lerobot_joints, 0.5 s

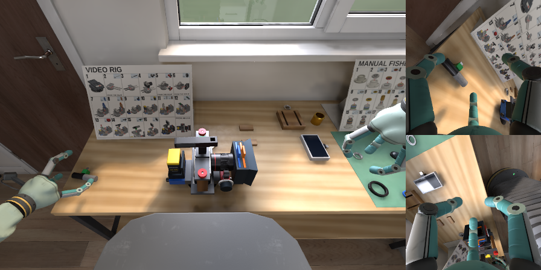R joints 103 79 -91 123 -124 122 53, 357 -399 251, 0 0 -100, -64 77 0, 49, tips 0 -32 146, 28 17 147, -28 16 147. L joints 60 89 -114 119 -46 -37 -38, 423 432 81, 88 -16 -45, 45 -8 89, 115, tips 0 66 147, 57 -33 147, -57 -33 147. Torso joints 359. Base. Head -1 49. Camera 101 -1 630, 66 -1 -75, -1 -100 0
{"right_j1.pos": 102.8, "right_j2.pos": 79.0, "right_j3.pos": -91.1, "right_j4.pos": 122.6, "right_j5.pos": -123.5, "right_j6.pos": 121.6, "right_j7.pos": 52.7, "right_grip.pos": 34, "right_thumb_x.pos": 0.0, "right_thumb_y.pos": -31.9, "right_thumb_z.pos": 146.4, "right_index_x.pos": 28.1, "right_index_y.pos": 16.6, "right_index_z.pos": 146.6, "right_middle_x.pos": -28.1, "right_middle_y.pos": 16.3, "right_middle_z.pos": 146.8, "left_j1.pos": 60.1, "left_j2.pos": 89.1, "left_j3.pos": -113.7, "left_j4.pos": 118.9, "left_j5.pos": -45.9, "left_j6.pos": -37.3, "left_j7.pos": -38.3, "left_grip.pos": 81, "left_thumb_x.pos": 0.0, "left_thumb_y.pos": 65.6, "left_thumb_z.pos": 146.6, "left_index_x.pos": 57.0, "left_index_y.pos": -32.6, "left_index_z.pos": 146.7, "left_middle_x.pos": -56.9, "left_middle_y.pos": -32.6, "left_middle_z.pos": 146.9, "t1.pos": 358.5, "forward.pos": 0.0, "left.pos": 0.0, "turn_left.pos": 0.0, "pan.pos": -0.5, "tilt.pos": 48.9}

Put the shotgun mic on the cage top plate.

{"right_j1.pos": 102.8, "right_j2.pos": 79.1, "right_j3.pos": -91.0, "right_j4.pos": 122.6, "right_j5.pos": -123.5, "right_j6.pos": 121.6, "right_j7.pos": 52.7, "right_grip.pos": 34, "right_thumb_x.pos": 0.0, "right_thumb_y.pos": -32.7, "right_thumb_z.pos": 146.5, "right_index_x.pos": 28.1, "right_index_y.pos": 16.6, "right_index_z.pos": 146.8, "right_middle_x.pos": -28.1, "right_middle_y.pos": 16.2, "right_middle_z.pos": 146.9, "left_j1.pos": 56.8, "left_j2.pos": 81.5, "left_j3.pos": -113.8, "left_j4.pos": 110.9, "left_j5.pos": -48.4, "left_j6.pos": -41.0, "left_j7.pos": -31.8, "left_grip.pos": 81, "left_thumb_x.pos": 0.0, "left_thumb_y.pos": 65.8, "left_thumb_z.pos": 146.6, "left_index_x.pos": 57.3, "left_index_y.pos": -32.7, "left_index_z.pos": 146.6, "left_middle_x.pos": -56.6, "left_middle_y.pos": -32.9, "left_middle_z.pos": 146.8, "t1.pos": 358.5, "forward.pos": 0.1, "left.pos": 0.0, "turn_left.pos": 0.0, "pan.pos": -0.5, "tilt.pos": 48.9}
